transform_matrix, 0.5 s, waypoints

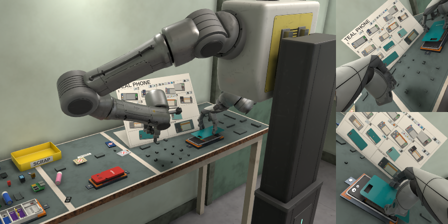R 407 -181 50, 1 0 -100, 100 -4 1, 56, tips 13 16 134, 26 87 136, 7 90 136, -11 46 61. L 411 145 97, 0 0 -100, -89 45 0, 0, tips 23 -48 87, 19 -52 135, 6 -47 80, -11 -43 72. Base. Camera -518 901 697, 69 -62 -37, -66 -75 2
right matrix: 0.044 0.999 0.007 0.407 0.999 -0.044 0.000 -0.181 0.000 0.007 -1.000 0.050; gripper: 0.056; thumb: 0.013 0.016 0.134; index: 0.026 0.087 0.136; middle: 0.007 0.090 0.136; ring: -0.011 0.046 0.061
left matrix: -0.453 -0.891 -0.004 0.411 -0.891 0.453 -0.002 0.145 0.004 0.003 -1.000 0.097; gripper: 0.000; thumb: 0.023 -0.048 0.087; index: 0.019 -0.052 0.135; middle: 0.006 -0.047 0.080; ring: -0.011 -0.043 0.072
base: 0.000 0.000 0.000

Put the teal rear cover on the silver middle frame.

right matrix: 0.043 0.999 0.005 0.400 0.999 -0.043 0.000 -0.155 0.000 0.005 -1.000 0.047; gripper: 0.041; thumb: 0.014 0.024 0.133; index: 0.025 0.084 0.135; middle: 0.007 0.086 0.134
left matrix: -0.453 -0.891 -0.005 0.411 -0.891 0.453 -0.002 0.145 0.004 0.003 -1.000 0.098; index: 0.018 -0.052 0.135; ring: -0.011 -0.044 0.072
